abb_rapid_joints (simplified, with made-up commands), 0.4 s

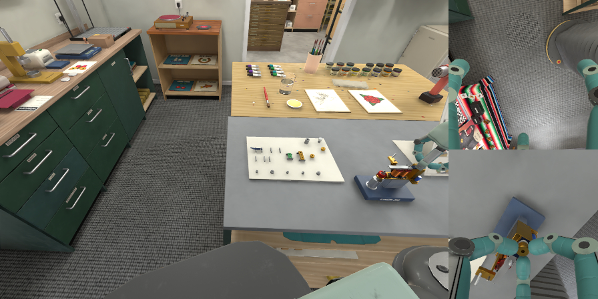R joints 60 101 -65 81 129 -104 -148, 265 -699 134, 0 0 -100, -95 31 0, 15, tips 0 -16 132, 14 8 132, -14 8 132. L joints 3 135 5 100 -79 109 -114, 336 442 398, 0 0 -100, 0 -100 0, 142, tips 0 82 147, 71 -41 147, -71 -41 147. Torso joints 410. Base. Head -18 45. Camera 100 -27 568, 67 -22 -71, -31 -95 0
T_ROB_R: MoveAbsJ [60.0,101.0,-65.2,81.3,128.7,-103.9,-148.0], v10, fine, tool0;
T_ROB_R: g_MoveTo 15.5;
T_ROB_R: Set_thumb [0.0,-15.7,132.2];
T_ROB_R: Set_index [13.7,7.9,132.5];
T_ROB_R: Set_middle [-13.6,7.9,132.4];
T_ROB_L: MoveAbsJ [3.1,134.8,5.0,99.9,-79.4,108.8,-114.4], v10, fine, tool0;
T_ROB_L: g_MoveTo 142.1;
T_ROB_L: Set_thumb [0.0,82.0,146.6];
T_ROB_L: Set_index [71.1,-41.0,146.5];
T_ROB_L: Set_middle [-71.1,-41.1,146.5];
Set_torso [410.3];
Set_base [0.0,0.0,0.0];
Set_head [-18.1,45.0];

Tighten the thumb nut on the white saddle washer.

T_ROB_R: MoveAbsJ [60.0,101.1,-65.2,81.3,128.7,-103.9,-148.0], v10, fine, tool0;
T_ROB_R: g_MoveTo 0.0;
T_ROB_R: Set_thumb [0.0,-9.9,130.0];
T_ROB_R: Set_index [7.6,3.8,129.3];
T_ROB_R: Set_middle [-7.5,3.8,129.3];
Set_base [0.1,0.1,0.0];
Set_head [-18.0,45.0];
